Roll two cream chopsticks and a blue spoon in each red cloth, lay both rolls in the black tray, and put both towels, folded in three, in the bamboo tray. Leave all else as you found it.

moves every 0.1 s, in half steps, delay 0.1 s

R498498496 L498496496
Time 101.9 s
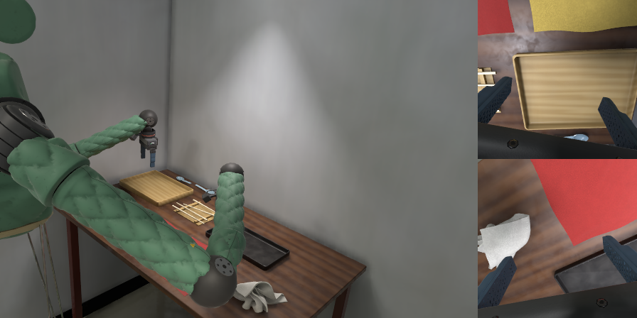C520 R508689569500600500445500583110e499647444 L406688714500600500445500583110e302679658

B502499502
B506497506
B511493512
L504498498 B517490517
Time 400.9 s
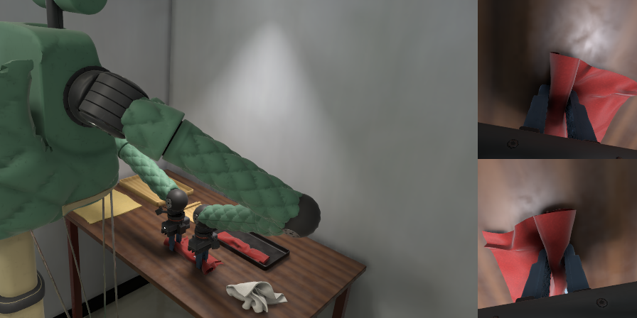C520 R487736582500600501434500425017e552624490 L457736608500600500566500575024e363635678

L497498499500500500497
R498498501500500500497
L497498499500500500497
R497498499499500498497
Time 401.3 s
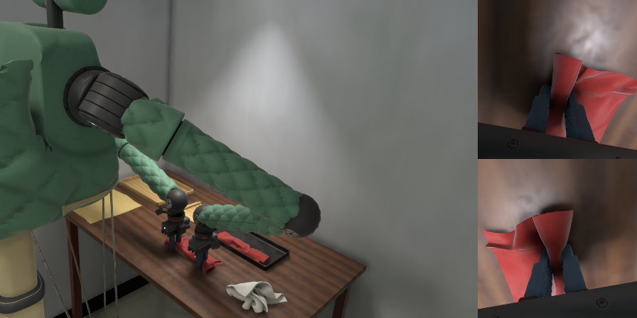C520 R487736582500600501434500425013e552624490 L457736608500600500566500575019e363635678

L498498501500500500497
R497498499500500500497
L498500501500500500497
hold
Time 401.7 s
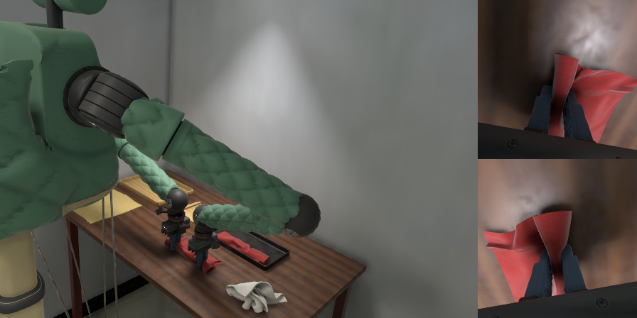C520 R487736582500600501434501425013e552624490 L457736608500600500566500575016e363635678

L497498499500500500497
hold
hold
R498486501 L498488501
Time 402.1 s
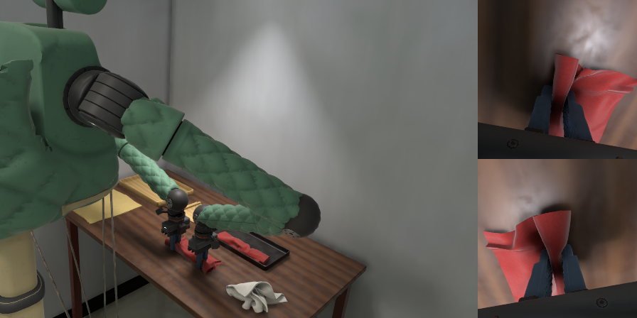C520 R487736582500600501434501425013e552624490 L457736608500600499566501575015e364635678

R498472501e507484510 L500474500
R502460499 L503460501501500497497
R504452500 L504452500
R507452501 L507452501
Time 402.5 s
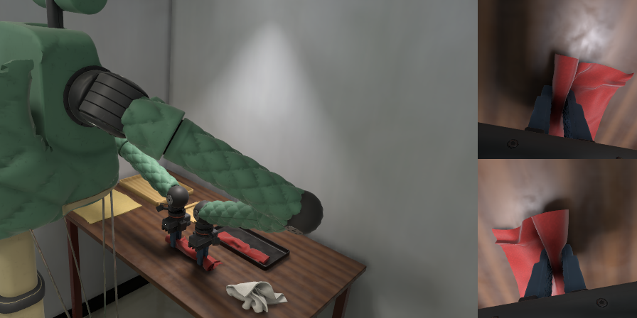C520 R488731582500600501434501425013e553621490 L458731608500600500566500575015e363633679

R512454501 L512454501e519478511
R518454500 L518454500
R527454500 L527454500
R533458499 L534458501
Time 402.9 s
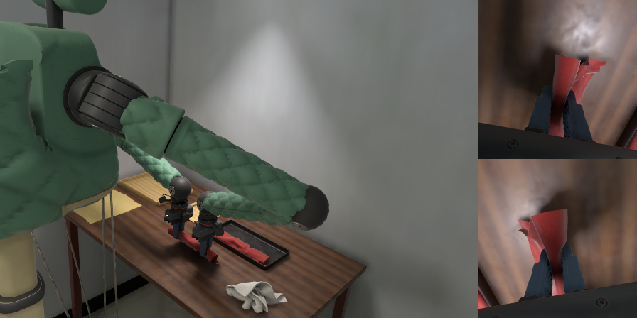C520 R491721582500600501434501425013e556615487 L461722608501600500566500575015e366628682

R536462500 L538462499
R537470502 L538470501
R537478502498500501500 L538478504
R540484505e507478501 L540484505
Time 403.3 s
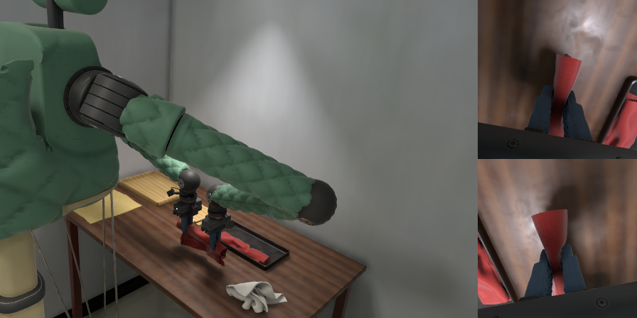C520 R499714582500600501434500425013e558609483 L469714608500600500566500575015e372626682

R544488507e507478501 L544488507
R545490509 L545490509
R546492511 L547492510
R546490513 L549490514
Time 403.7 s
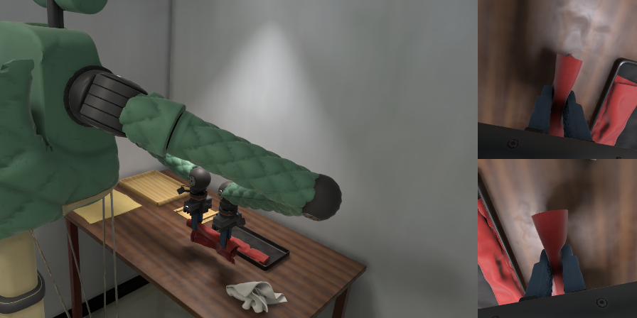C520 R509712584499600500434500425013e560605481 L479712610500600500566500575015e379624680

R547492515499500498497 L546492515500498500497
R545494518 L541494520
R540494523 L540496523e536492491
R530496521502500499500 L530498521
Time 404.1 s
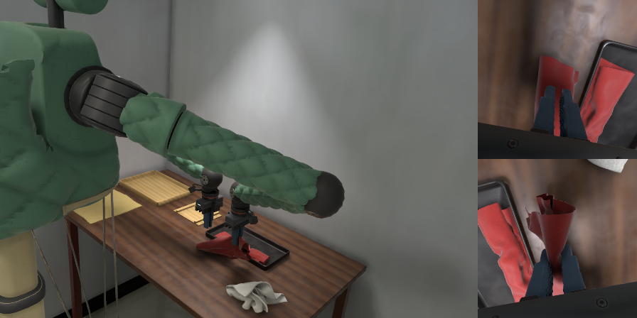C520 R520711587500600500434499425012e561602481 L490711613500600500565500576008e386624678

R515496513 L515498513
hold
hold
hold
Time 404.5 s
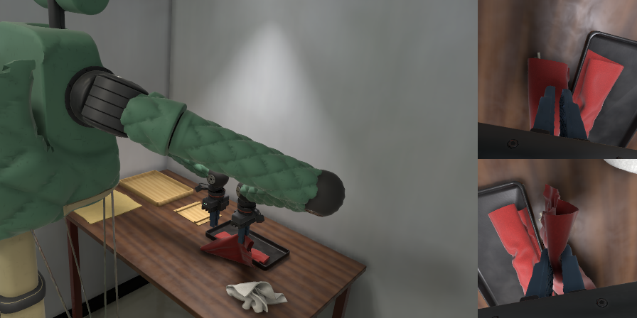C520 R524711590500600500434500425012e561602481 L495711616500600499565500576008e389622678

R497496499
hold
hold
hold
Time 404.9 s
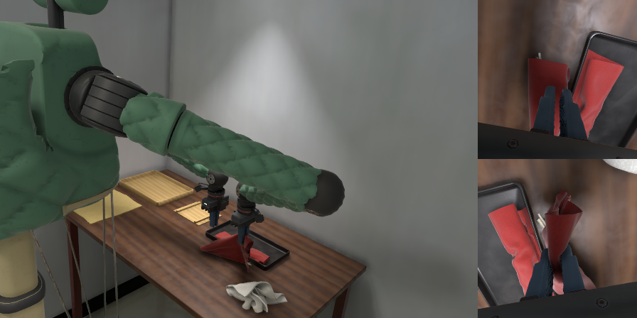C520 R524710590500600500434500425012e561602481 L495711616500600500565500576008e389622678

hold
hold
hold
hold
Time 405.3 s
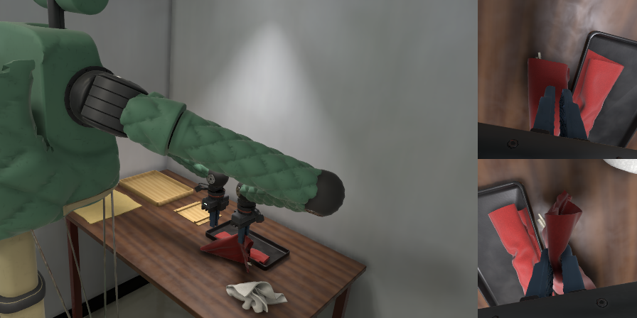C520 R524710590500600500434500425012e561602481 L495711616500600500565500576008e389622678

hold
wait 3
L494496501499500498504
L480496510496500496500
L464496522491500491510
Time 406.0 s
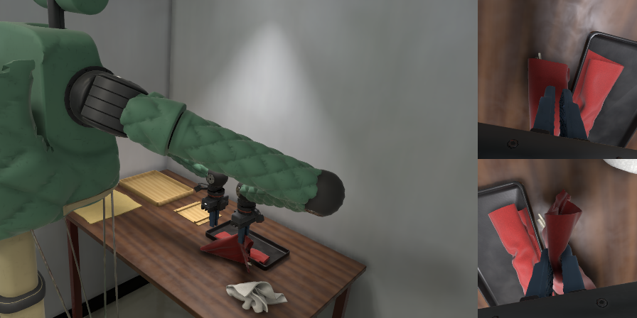C520 R524710590500600500434500425012e561602481 L494711616501600499566500576008e388622678

L448496530488500484500
L437498535483500479506
L440498532481500476500
L443502528481500476505
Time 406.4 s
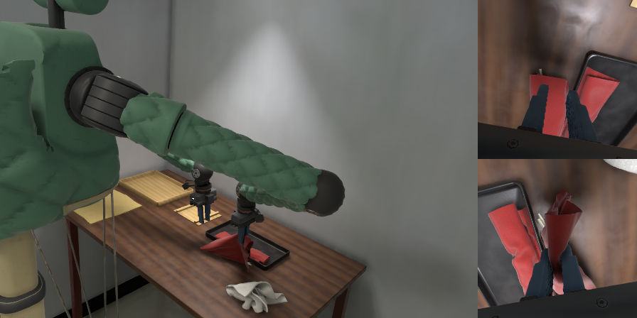C520 R524710590500600500434500425012e561602481 L483710623513598488565500576024e370623684

L448508521480502477500e404504509
L453512517480502477505
L454518516480500477500
L455524513480500477504
